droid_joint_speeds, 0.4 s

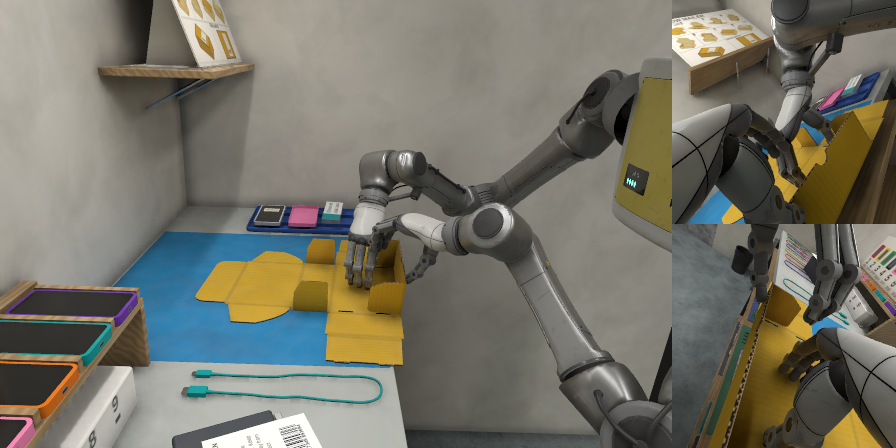R joints 21 34 -18 117 64 -87 -28, 551 -195 868, 1 0 -100, 31 95 1, 66, tips 12 10 134, 26 93 136, 6 92 135, -11 93 131. L joints 23 14 -58 122 -7 -60 35, 507 -114 939, 38 -35 -85, -63 58 -52, 66, tips 12 -8 134, 25 -91 136, 7 -91 135, -11 -91 131. Torso joints 745. Base. Camera 633 731 1316, -1 -94 -34, -100 0 3

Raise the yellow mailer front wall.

[-0.01, -0.01, -0.01, -0.02, -0.01, 0.02, -0.02, 0.34, 0.000, 0.000, 0.000, -0.002, -0.001, -0.003, 0.000, 0.003, 0.000, 0.000, 0.000, 0.000, 0.75, 0.66, 0.19, -0.11, 1.76, 0.20, -0.59, 0.50, 0.000, 0.004, -0.001, 0.000, 0.036, 0.000, 0.000, 0.035, 0.000, 0.000, 0.036, 0.000, -0.001, 0.000, 0.000, 0.000]
